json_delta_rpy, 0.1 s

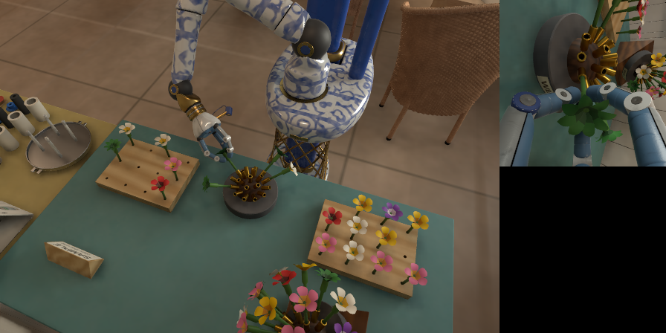R 366 -153 100, 42 76 -49, 73 4 68, 9, tips 0 -11 144, 12 6 145, -11 6 144. Base. Camera 899 139 867, -55 -22 -81, -36 93 -1

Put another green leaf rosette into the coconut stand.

{"arm": {"position": {"x": -0.4, "y": -1.6, "z": -2.5}, "grip": 0.00, "thumb": {"thumb_x": 0.0, "thumb_y": -1.4, "thumb_z": 0.9}, "index": {"index_x": 6.0, "index_y": 0.6, "index_z": 3.0}, "middle": {"middle_x": -6.0, "middle_y": 0.5, "middle_z": 3.4}}}
